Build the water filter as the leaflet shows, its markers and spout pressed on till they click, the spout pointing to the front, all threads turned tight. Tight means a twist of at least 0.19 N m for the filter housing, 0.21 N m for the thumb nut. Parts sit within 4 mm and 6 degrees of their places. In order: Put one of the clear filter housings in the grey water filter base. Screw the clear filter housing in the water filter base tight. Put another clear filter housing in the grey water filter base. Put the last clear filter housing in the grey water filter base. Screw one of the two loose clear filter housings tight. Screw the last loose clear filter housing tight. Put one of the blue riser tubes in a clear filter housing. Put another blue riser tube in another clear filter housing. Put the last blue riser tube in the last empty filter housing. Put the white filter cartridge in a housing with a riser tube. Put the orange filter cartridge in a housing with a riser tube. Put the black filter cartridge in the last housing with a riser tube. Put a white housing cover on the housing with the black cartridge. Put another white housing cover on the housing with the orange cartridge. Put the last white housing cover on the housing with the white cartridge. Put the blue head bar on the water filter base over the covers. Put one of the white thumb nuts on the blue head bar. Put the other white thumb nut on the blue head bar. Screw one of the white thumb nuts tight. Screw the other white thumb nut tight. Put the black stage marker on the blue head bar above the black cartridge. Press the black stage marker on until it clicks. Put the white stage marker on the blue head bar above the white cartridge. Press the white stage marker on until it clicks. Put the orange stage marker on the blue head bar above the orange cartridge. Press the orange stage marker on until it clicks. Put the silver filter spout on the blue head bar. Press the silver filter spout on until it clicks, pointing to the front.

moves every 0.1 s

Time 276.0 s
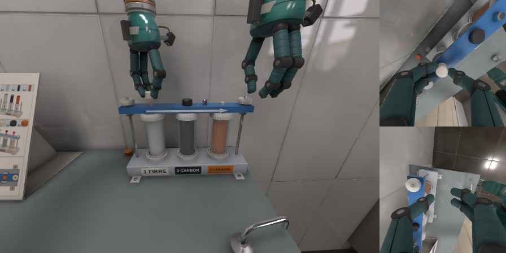C523 R535511320502600499525499403031t500475646i512523647m488523646e598463283 L477516336500600500570500428017t500518645i512483646m488484646e423465285

hold
L500501500499500500500
L500503499498500499500
L500505499497500498500
L500506499497500497500
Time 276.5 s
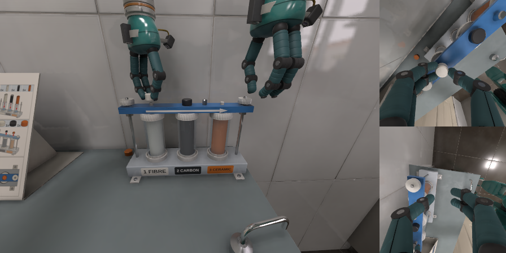C523 R535511321502600499525499403031t500475646i512523647m488523646e598463283 L477517336502600497570496428017t500518645i512483646m488484646e423466285

L500506499
L500506500499500500500
L500505500
L500505500
L500506500
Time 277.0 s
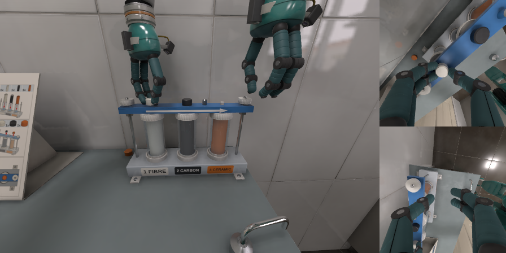C523 R535511321502600499525499403031t500475646i512523647m488523646e598463283 L477520336503600495570495428017t500518645i512483646m488484646e423468285

L500505500
L500500500
hold
hold
hold
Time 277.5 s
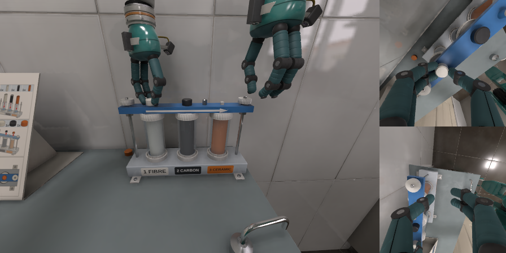C523 R535511321502600499525498403031t500475646i512523647m488523646e598464283 L477520336503600495570495428017t500518645i512483646m488484646e423468285

hold
hold
Li500507498m500506498
Lt500496499i500503499m500503499
Lt500501500i500499500m500499500
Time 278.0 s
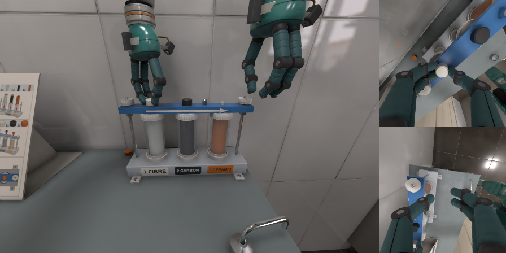C523 R535511321502600499525499403031t500475646i512523647m488523646e598463283 L477520336503600495570495428018t500518645i512483646m488484646e423468285

Lt500502500i500498500m500498500
Lt500503500i500497500m500497500
Lt500504500i500496500m500496500
hold
Lt500502500i500496500
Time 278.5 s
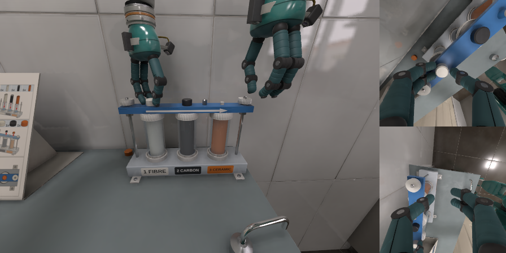C523 R535511321502600499525499403031t500475646i512523647m488523646e598463283 L477520336503600495570495428026t500523645i512479646m488480646e423468285

hold
L499495501
L498489502i500498500
L496486504502500501500i500499500m500498500
L494489506t500501500
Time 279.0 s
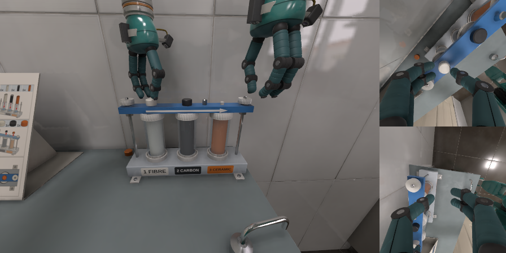C523 R535511321502600499525499403031t500475646i512523647m488523646e598463283 L475516337502600497570496428029t500523645i512476646m488478646e423466285

L492496508503500502500
L490503510503500502500
L493508508502500501500t500501500
L497511503
L500512500
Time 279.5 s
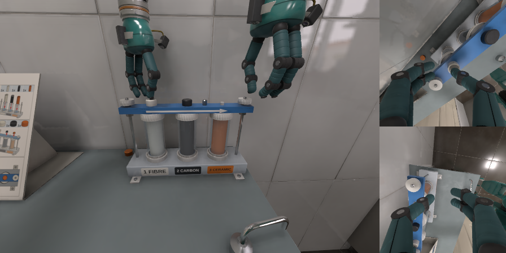C523 R535511321502600499525499403031t500475646i512523647m488523646e598464283 L472517340501600500570500428030t500523644i512476646m488477646e423466285

L499515501t500501501i500500501
L499516502
L499516502
L499517502t500503503
hold
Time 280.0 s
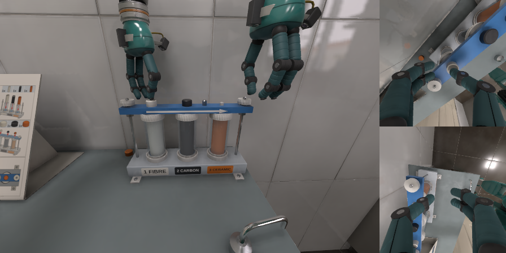C523 R535512321502600499525498403031t500475646i512523647m488523646e598464284 L473517340502600499569498428028t500522643i512476647m488477646e423467285

Lt500505504
hold
L498516503t500506505
L499511502501499502500t500507505
L500503500501500500500t500510505i500498500m500497501
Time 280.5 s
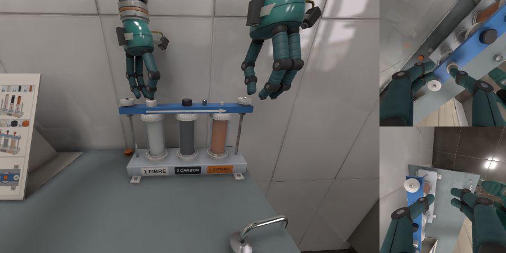C523 R535512321502600499525498403031t500475646i512523647m488523646e598464284 L473517340503600498570497428028t500522645i512476647m488477646e423467285

L501495499501499501500t500514504i500496500m500495501
L501487498502497503500t500515503
L500483494502489504500t500510501m500497500
L498486491501479503500t500498498
L496493489499469501500t500494497
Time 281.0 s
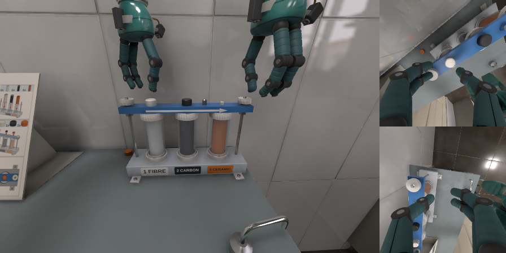C523 R535511320501600499525499403031t500475646i512523647m488523646e598463283 L472510337499600500584501446044t500534648i512472647m488472647e422463284

L494496487498462501500
L493498485498459501500
L494499485498457500500
L494500485498457500500
L493500486497457500500
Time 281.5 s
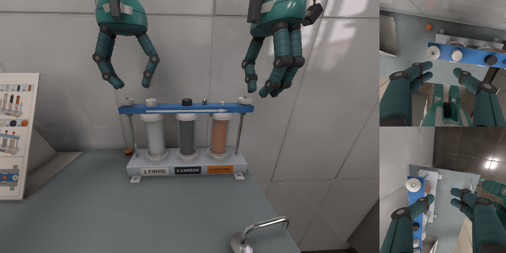C523 R535511320502600499525499403031t500475646i512523647m488523646e598463283 L468509329499600496598501520040t500529646i512472647m488472647e415462282

L492500488497457499500
L491500490497457499500
L490501492498457499500
L489501494498457499500
L487501497498457499500
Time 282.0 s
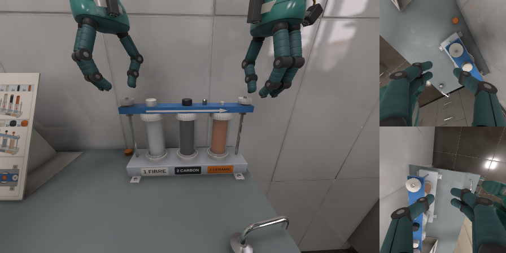C523 R535511320502600499525499403031t500475646i512523647m488523646e598463283 L463509325506600494553502584040t500529646i512472647m488472647e406462278

L485501500498457498500
L483501504498457498500
L482501507498457498500
L480501510499458498500
L478501512499457498500
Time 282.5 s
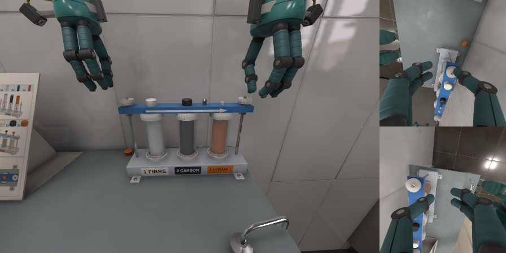C523 R535511320502600499525499403031t500475646i512523647m488523646e598463283 L453509328512599499476504597040t500529646i512472647m488472647e398462273

L479502512500458498500
L480502510500458498500
L481501508500457498500
L483501506501457499500
L485501502501458499500
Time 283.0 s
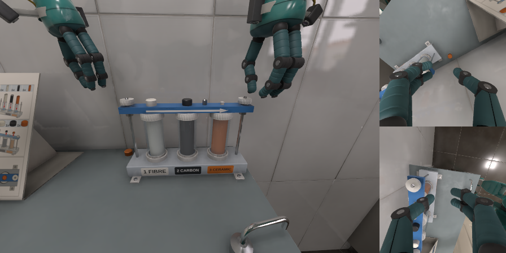C523 R535511320502600499525499403031t500475646i512523647m488523646e598463283 L443509333511599510414505551040t500529646i512472647m488472647e392461269

L486501500501457499500
L486501498501457499500
L487501498502457499500
L488500497502458499500
L489500496501460499500e497493496
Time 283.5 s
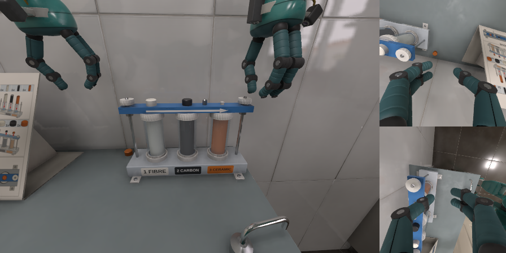C523 R535511321502600499525499403031t500475646i512523647m488523646e598463283 L436510332501598518403506475040t500529646i512472647m488472647e387459264

L491501497501467500500
L494501498501476500500
L497500499501487500500
L499500500500495500500
hold
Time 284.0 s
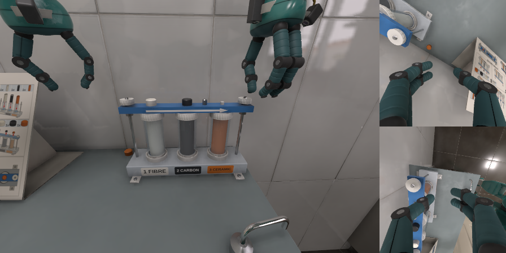C523 R535511321502600499525499403031t500475646i512523647m488523646e598463283 L433510331495598519415506447040t500529646i512472647m488472647e387457264

hold
hold
B500499494
B501496480
B501492463
B501489448
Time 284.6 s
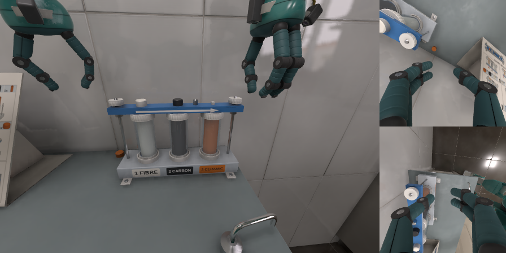C523 R535511320502600499525499403031t500475646i512523647m488523646e598463283 L434510331496598519415507447040t500529646i512472647m488472647e387457264

B501488439
B502487435
B502487438
B501489448
B501492461
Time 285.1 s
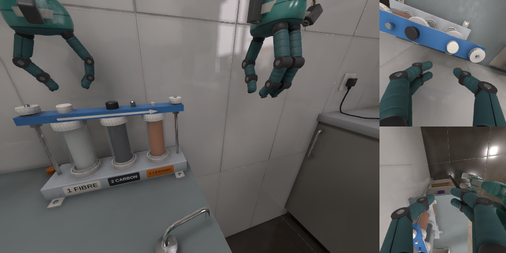C523 R535511321501600499525499403031t500475646i512523647m488523646e598463283 L434510331495598519415506447040t500529646i512472647m488472647e387457264

B500496477
hold
hold
hold
hold
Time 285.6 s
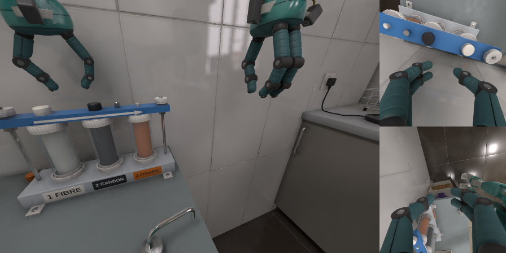C523 R535511320502600499525499403031t500475646i512523647m488523646e598463283 L434510331496598519415506447040t500529646i512472647m488472647e387457264

hold
hold
hold
L490502498
L478504496
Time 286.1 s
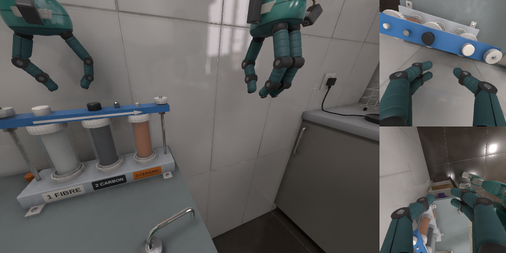C523 R535511321502600499525499403031t500475646i512523647m488523646e598463283 L432510331495598519415506447040t500529646i512472647m488472647e386457263

L464508491
L453512485
L449518484
L450526487
L455535492
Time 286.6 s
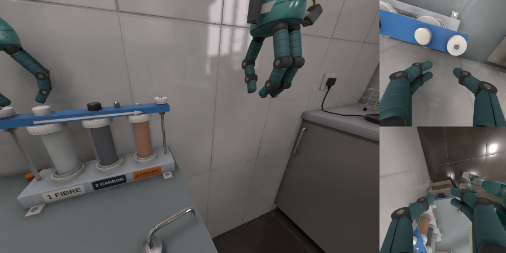C523 R535511321502600499525499403031t500475646i512523647m488523646e598463283 L408518324496598519415507447040t500529646i512472647m488472647e374460248

L461543496
L470550499
L478555500500500501500
L489555500e501518504
L497552500
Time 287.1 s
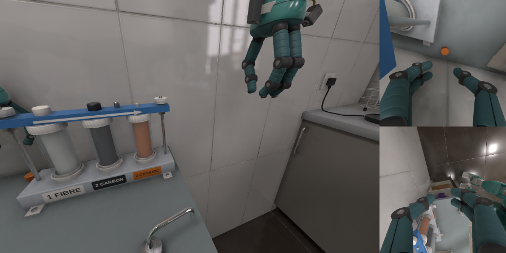C523 R535511320502600499525499403031t500475646i512523647m488523646e598463283 L394546323495598518415506447040t500529646i512472647m488472647e371469245

L501540500
L501529499
L500513500
hold
hold
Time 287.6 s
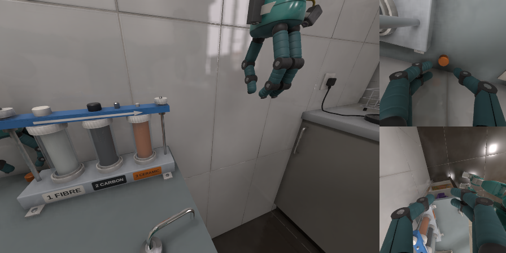C523 R535511320502600499525499403031t500475646i512523647m488523646e598464283 L394559323495598519415506447040t500529646i512472647m488472647e372475247

hold
L500508500
L500517501
L500521500499500499500
L500518500
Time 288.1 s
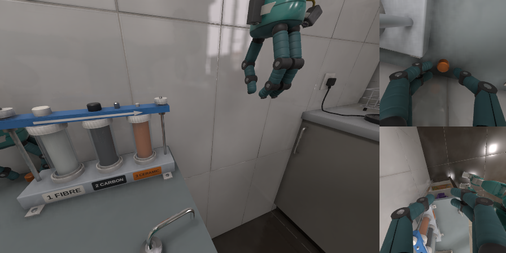C523 R535511321502600499525498403031t500475646i512523647m488523646e598464283 L394566323496598518415506447040t500529646i512472647m488472647e373478248

L500511500
hold
hold
L500501500t500495500i500505500m500505500
Lt500488500i500513500m500513500
Lt500488500
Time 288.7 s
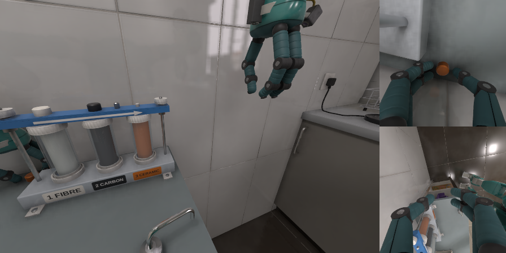C523 R535511321502600499525499403031t500475646i512523647m488523646e598464283 L394567323496598518415506447032t500526646i512476647m488476647e373479248

Lt500497499i500502499m500502499
Lt500495498i500505498m500504498
Lt500492497i500507497m500506498
Lt500488496i500510497m500509497
Lt500492498i500508498m500506499
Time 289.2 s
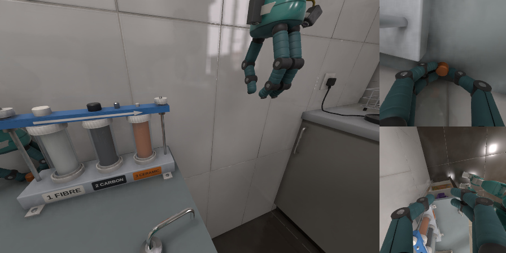C523 R535511320502600499525498403031t500475646i512523647m488523646e598464283 L394567323496598518415506447017t500518645i512482646m488484646e373479248

Lt500492498
Li500508498
hold
L500498500
L500490500
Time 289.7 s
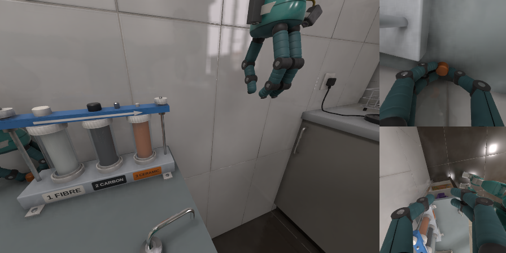C523 R535511321502600499525499403031t500475646i512523647m488523646e598464283 L394567323496598518415506447017t500518645i512482647m488484646e373479248

L500477500
L500461500
L501448500t500491497i500509497m500506498
L501441500
L502439500t500490497i500510497m500507498e498472493
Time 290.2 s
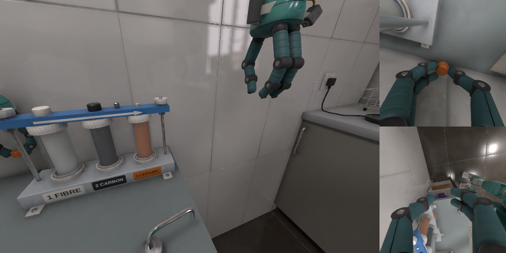C523 R535511321502600499525499403031t500475646i512523647m488523646e598464283 L394545323496598518415506447017t500518645i512482647m488485646e371469244

L506440500500502500500e500474496
L513442500500505500500e502478499
L524448500500510500500
L535455500500514500500
L546467501500519501500
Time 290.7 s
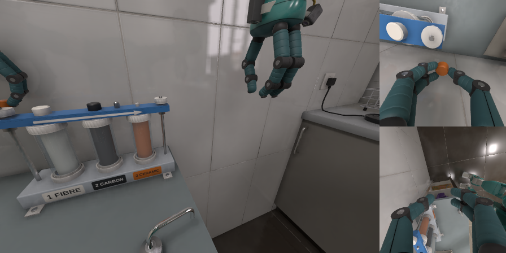C523 R535511321502600499525499403031t500475646i512523647m488523646e598463283 L404515323498598519409507459017t500518645i512483647m488485646e372458245

L554477503500523501500
L557485506500527500500
L558489509500532500500
L558494513500536500500
L559498517500539499500
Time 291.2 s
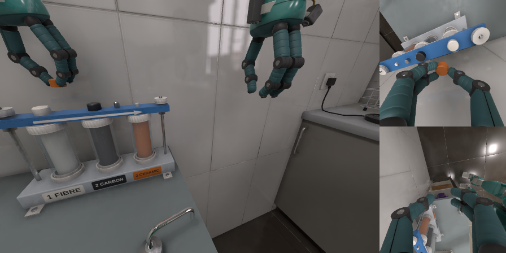C523 R535511321502600499525498403031t500475646i512523647m488523646e598463283 L435507327508598518401506513017t500518645i512483647m488485646e383458259

L559504516500539499500e535505535
L558509513500536500500
L554513509500532500500
L546515506500526500500
L530514504501517500500
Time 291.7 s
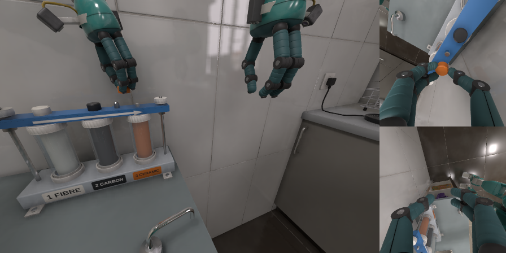C523 R535511321502600499525498403031t500475646i512523647m488523646e598463283 L465512333517598508428507569017t500518645i512483647m488485646e402463276

L514512502501508499500
L504507500500503499500
L501502500
hold
hold
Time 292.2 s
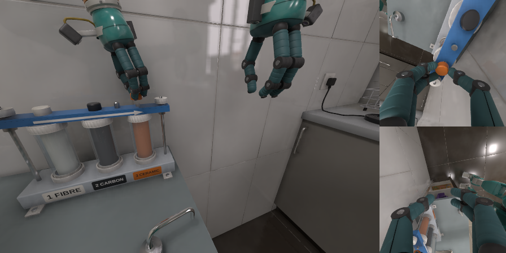C523 R535511321502600499525499403031t500475646i512523647m488523646e598463283 L469515333519598507433507574017t500518645i512483647m488485646e404464277

hold
L499502501
L499505502499500500500
L500506502
L500506501499500501500
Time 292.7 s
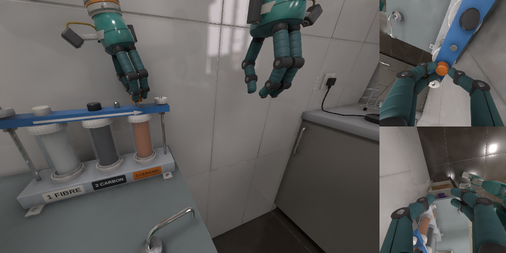C523 R535511321502600499525498403031t500475646i512523647m488523646e598463283 L469517334519598507433508574017t500518645i512483647m488485646e405465278

L500505501
L500505500
L500506500
L500506500
L500505500
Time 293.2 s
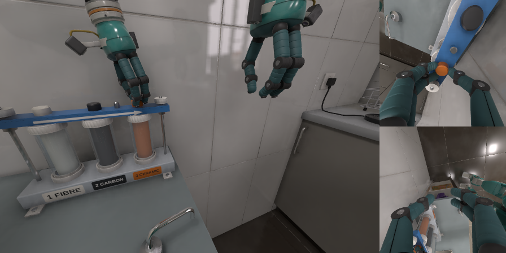C523 R535511321502600499525499403031t500475646i512523647m488523646e598463283 L469519334518598506433508574017t500518645i512483647m488485646e405467278

L500504500
L500500500
hold
hold
hold
hold
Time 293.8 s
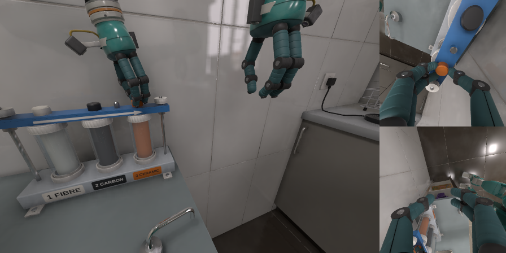C523 R535511321502600499525498403031t500475646i512523647m488523646e598463283 L469519334518598506433508574017t500518645i512483647m488485646e405467278

hold
Lt500493497i500507498m500505498
Lt500498499i500502499m500501499
Lt500501500i500499500m500499500
Lt500502500i500498500m500498500
Lt500503500i500497500m500496500
L500500500t500504500i500495500m500494500
Lt500505500i500495500m500494500
Lt500503500i500497500
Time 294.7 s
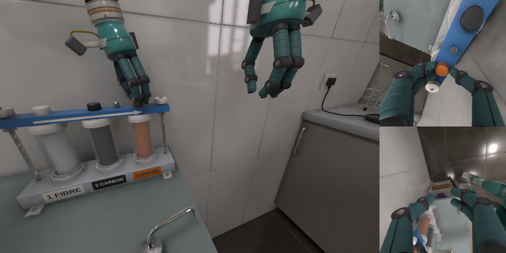C523 R535511321502600499525498403031t500475646i512523647m488523646e598463283 L468520334518598506433508574027t500523645i512478647m488479646e405467278

hold
hold
R500500500 L500498500
L501493499499500501500
L503488497499499503500
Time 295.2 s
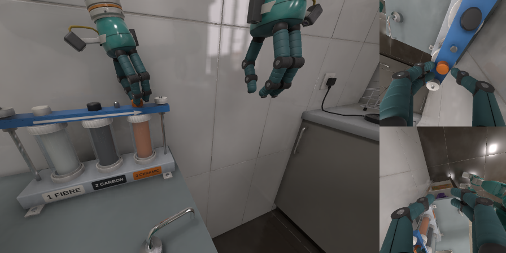C523 R535511320502600499525498403031t500475646i512523647m488523646e598463283 L469517334517598505433507574030t500524645i512476647m488477646e405466278

L507489493498499506500
L510493491497500509500
L510499490496500510500
L509505491496500509500
L505510495498500506500
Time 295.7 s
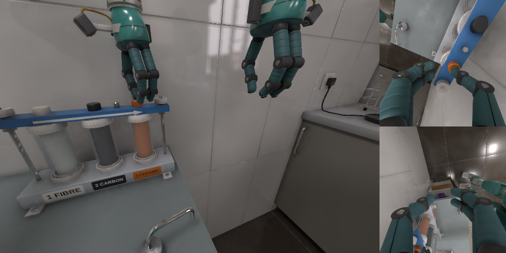C523 R535511320502600499525499403031t500475646i512523647m488523646e598463283 L473516329501600500432501573031t500525645i512476647m488477646e414462281

L501510499
L500513499499500500500
L500515499t500501501
L501516499
L501517499
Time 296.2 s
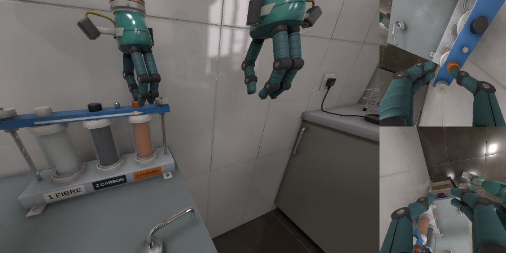C523 R535511321502600499525498403031t500475646i512523647m488523646e598464283 L473517330499600502432498573030t500524644i512476647m488477646e415462282

hold
Lt500502503
hold
hold
L500508499498500499500t500503504
L501501499499500499500t500500503i500504500m500503501
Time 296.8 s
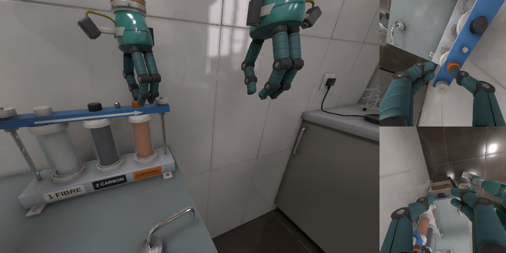C523 R535512321502600499525498403031t500475646i512523647m488523646e598464284 L473517330498600503432497573030t500524645i512476647m488477646e415461282

L503498492498504498500t500498500i500504499m500503500
L507497483497508497500t500486494i500513496m500512497
L511502472497509497500t500496499i500501500m500502500
L515510465498509498500
L518523459499507500500
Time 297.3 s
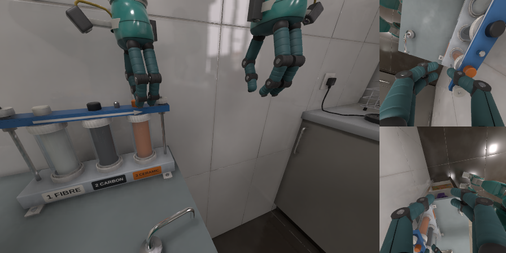C523 R535510320502600499525499403031t500475646i512523647m488523646e598463283 L478517318501600500441500581018t500518645i512482646m488483646e412462281

L519533456499505500500t500503501
L519539456499504500500
L518540458500503500500m500499500
L518541458500503499500
L517539461
